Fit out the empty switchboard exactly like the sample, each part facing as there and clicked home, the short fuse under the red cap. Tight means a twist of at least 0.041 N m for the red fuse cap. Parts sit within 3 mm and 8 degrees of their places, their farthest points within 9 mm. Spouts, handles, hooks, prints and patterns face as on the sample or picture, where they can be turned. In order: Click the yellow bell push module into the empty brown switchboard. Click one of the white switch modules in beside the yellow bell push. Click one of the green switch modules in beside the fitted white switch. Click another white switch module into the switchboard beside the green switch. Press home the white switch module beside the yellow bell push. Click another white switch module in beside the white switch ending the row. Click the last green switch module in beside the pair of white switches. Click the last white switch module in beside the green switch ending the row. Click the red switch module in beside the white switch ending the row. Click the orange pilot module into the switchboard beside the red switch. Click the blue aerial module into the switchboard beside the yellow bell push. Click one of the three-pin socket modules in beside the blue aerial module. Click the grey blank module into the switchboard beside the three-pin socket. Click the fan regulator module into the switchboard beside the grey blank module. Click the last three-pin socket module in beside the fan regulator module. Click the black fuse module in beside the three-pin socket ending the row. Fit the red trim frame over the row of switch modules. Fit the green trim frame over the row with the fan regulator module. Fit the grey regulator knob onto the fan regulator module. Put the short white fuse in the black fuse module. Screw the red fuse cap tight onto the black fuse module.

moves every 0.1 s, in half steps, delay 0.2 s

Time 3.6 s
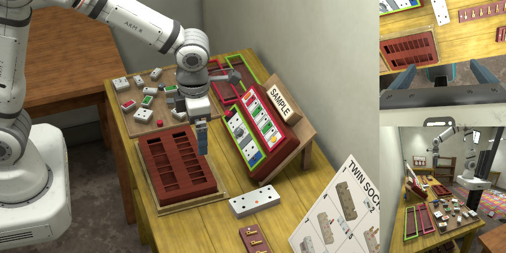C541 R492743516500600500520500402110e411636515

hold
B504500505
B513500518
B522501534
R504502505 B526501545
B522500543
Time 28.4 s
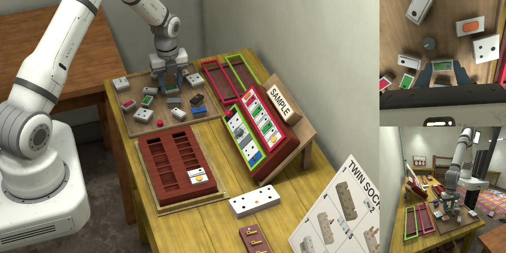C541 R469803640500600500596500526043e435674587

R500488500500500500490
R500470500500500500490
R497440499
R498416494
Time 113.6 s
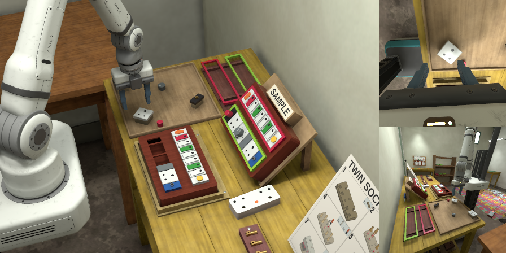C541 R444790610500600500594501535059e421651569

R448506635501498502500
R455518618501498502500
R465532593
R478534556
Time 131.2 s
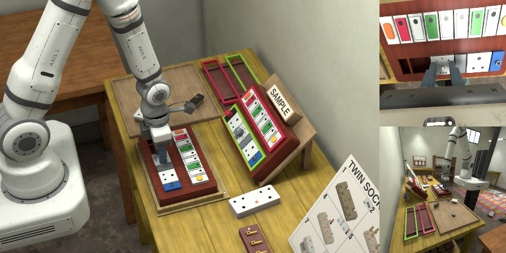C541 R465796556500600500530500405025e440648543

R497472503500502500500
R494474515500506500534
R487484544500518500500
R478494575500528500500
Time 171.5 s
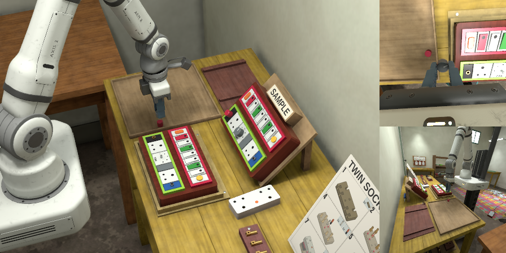C541 R463788591500600500541500409022e431648557

R506502384497400499500
R507500394497408499500
R505502425497434499500
R504504454500460500500
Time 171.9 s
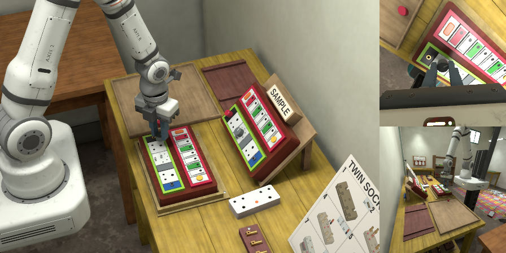C541 R464789567499600501590501456022e433644545

R503504482500482500500
R500504494
hold
hold
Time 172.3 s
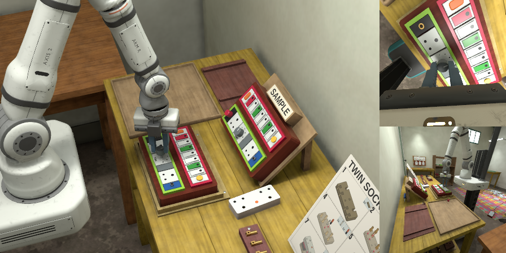C541 R464789556499600500599501488022e434643540

hold
R503504501
R503508501
R503512501
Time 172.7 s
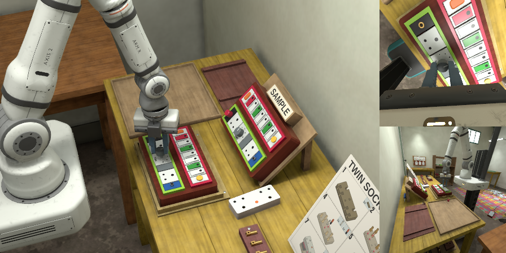C541 R464790556499600500599501488022e434644540

R500514500
R500520500
R500526500
R501528502
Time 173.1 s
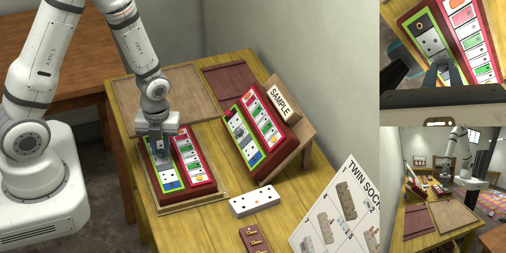C541 R465792556499600500599501488022e436645541

R500528500
R502530499
hold
R502516499
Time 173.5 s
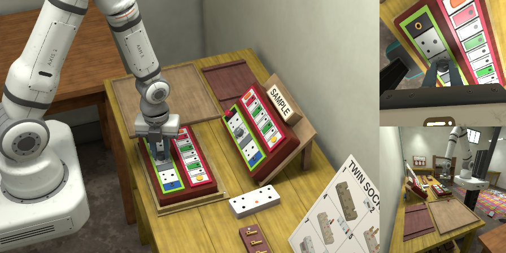C541 R465794556500600500599500488023e439646542

R500506500
R500504500
hold
hold
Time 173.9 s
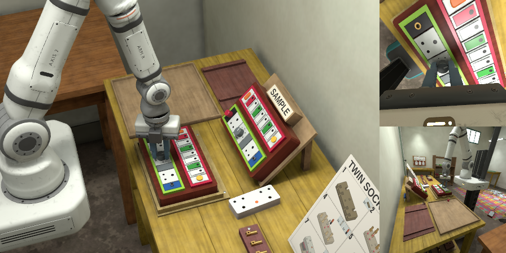C541 R465795556499600500599501488022e439647542

R502502499
R502502499500500500510
hold
hold
hold
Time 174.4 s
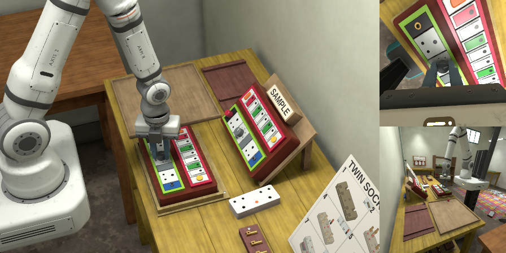C541 R465795556499600500599501488022e439647542

R500496500
R498486501
R499476503
R500470506
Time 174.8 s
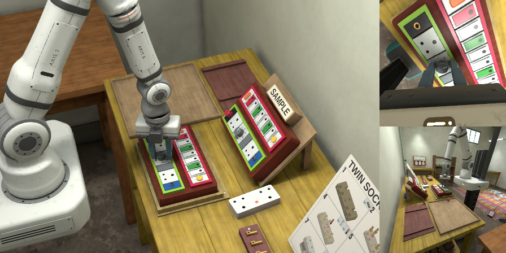C541 R465795556499600500599501488032e439647542

R503470516497500499485
R511480545492500501500
R519492578488500502500
R531500608484500503500
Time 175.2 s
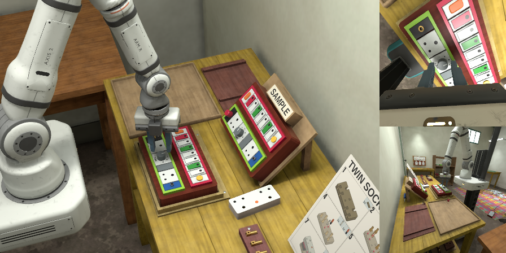C541 R465789558500600499599500488032e434644541

R539500620484500501500
R548498621482500502500
R556498619482500502500
R567500613482500502500
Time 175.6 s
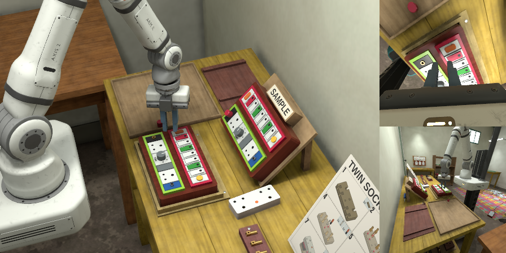C541 R472789579498599488599500488017e435649553

R575500606484500501500
R587500598484502501500
R596500588484500501500
R607508576484500501500
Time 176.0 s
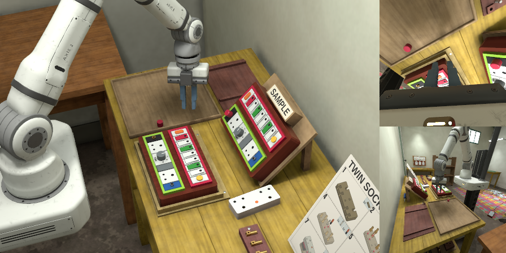C541 R485788601497597475599500488017e442661568

R611518562484500501500
R602538542485500501500
R585554527488500502500
R551548513494500500500
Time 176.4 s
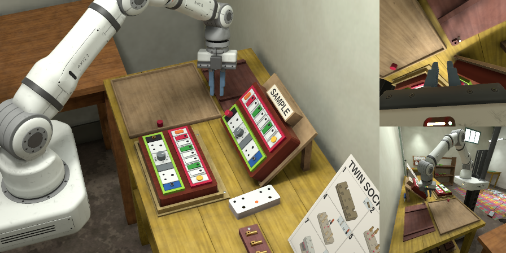C541 R506791615495593463599501487017e453682580

R523532505
R506512500
hold
hold
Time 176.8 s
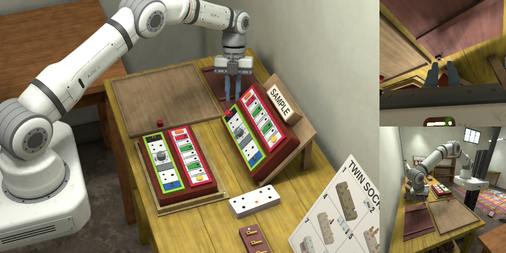C541 R515800618494591459599501487017e460701584

hold
hold
hold
R498506501
R496514501
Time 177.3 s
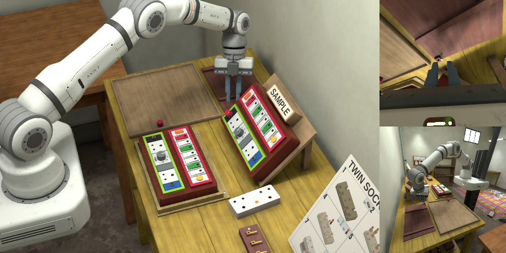C541 R516800618495591460599500488017e460701584

R496520501
R498518501
R500514500
R500508500500500500497
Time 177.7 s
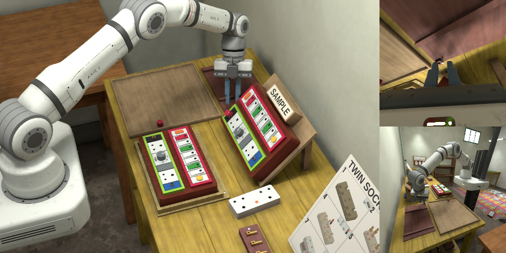C541 R515803618495591460599500488017e460702585

hold
hold
hold
R500500500500500500497
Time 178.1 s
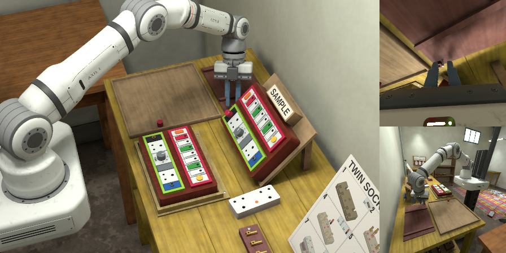C541 R515804618494591460599501488014e460703585

hold
R500500500500500500497
hold
R500500500500500500497
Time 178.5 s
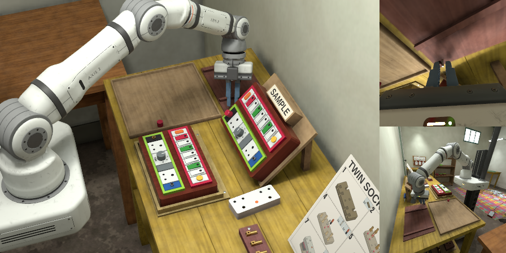C541 R515804618494591460599501488007e460704585

hold
R500498500
R499486498
R499470498
R497438499500500500507
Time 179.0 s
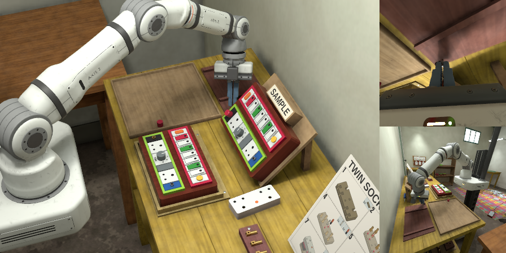C541 R515804618494591460599501488003e460704585

R491416497
R463414489
R427436478
R393464462
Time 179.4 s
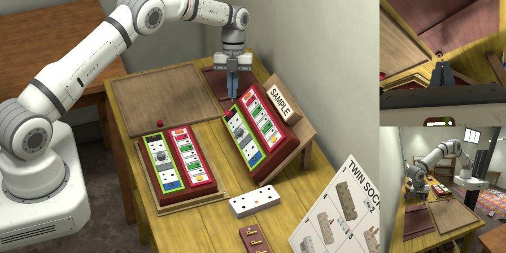C541 R515794618495591460599500488003e459696583

R373486447
R366498430
R368502419
R377502408
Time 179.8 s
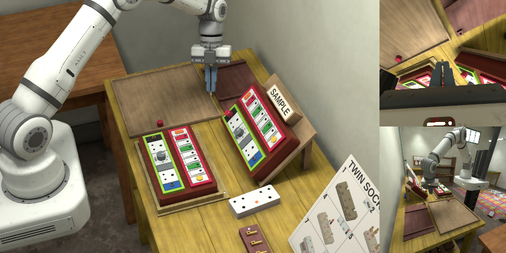C541 R496785611495591460599500488004e448676579

R389500398
R401500391
R416504393500502500500
R444512419
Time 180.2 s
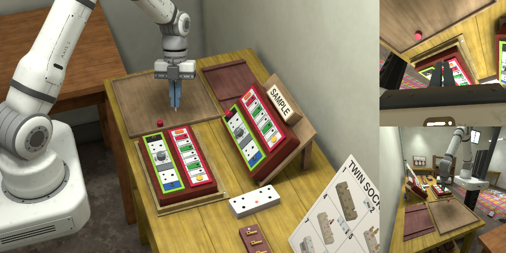C541 R471785594495591460599500488004e436659571

R469518451
R489520480
R496516493
R500508500
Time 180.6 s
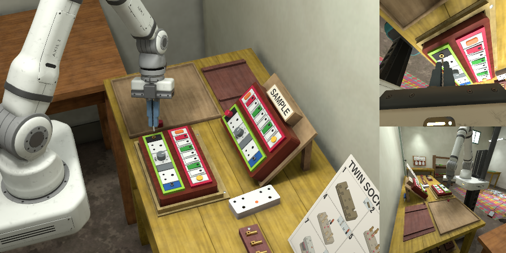C541 R459787577495592460599500487004e431652564

hold
hold
hold
R500506500
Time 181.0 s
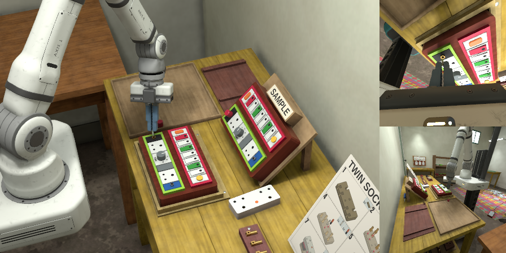C541 R458789576495591460599500487004e432653565

R502512499
R502512499
R500506500
R500504500
